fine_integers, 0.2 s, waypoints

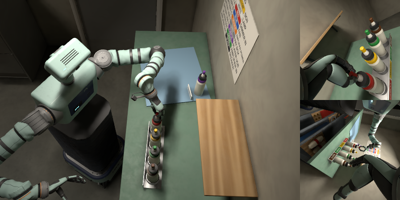R 406 -378 247, 84 9 -53, -10 99 0, 81, tips 13 -10 103, 18 89 104, 3 90 105. L 493 140 227, 1 0 -100, -99 14 0, 7, tips 12 -28 104, 20 -48 105, 6 -48 105. Base. Camera 792 -420 1306, -29 47 -83, 85 53 0
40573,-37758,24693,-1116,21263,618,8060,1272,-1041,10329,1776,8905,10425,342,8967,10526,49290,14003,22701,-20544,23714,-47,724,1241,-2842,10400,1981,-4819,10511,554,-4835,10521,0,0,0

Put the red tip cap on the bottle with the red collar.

40575,-37794,24681,-1155,21147,574,8060,1258,-1031,10331,1785,8896,10429,337,8961,10529,49267,14043,21861,-20619,23655,-148,0,1374,-4110,10006,1858,-4121,10314,507,-4128,10198,0,-5,-9
